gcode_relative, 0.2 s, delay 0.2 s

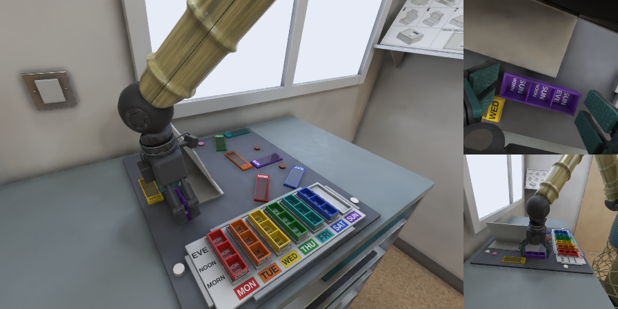R 768 9 33, -4 -14 -99, -95 30 0, 106. Base. Camera 447 229 398, 52 -67 -53, -77 -64 4

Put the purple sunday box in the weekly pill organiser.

G91 G1 X-0.4 Y0.2 Z-0.1 A0.0 B0.0 C0.0 S86.4
